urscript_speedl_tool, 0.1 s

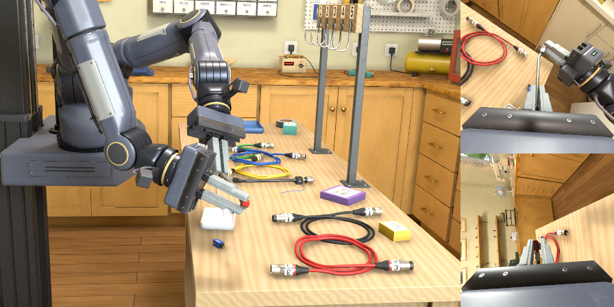R 25 319 920, 89 32 -32, -34 94 -1, 14. L -11 301 1061, 11 71 -70, -84 -31 -44, 6. Base. Camera 1245, 1 25 97, 100 -3 0

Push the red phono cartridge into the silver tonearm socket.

speedl(in_tool([-0.016, -0.009, -0.004, 0.00, -0.10, -0.01]), a=5) # right
rq_move(255) # right
speedl(in_tool([0.000, 0.000, 0.000, 0.00, 0.00, 0.00]), a=5) # left
rq_move(255) # left
set_base([0.000, 0.000, 0.00])
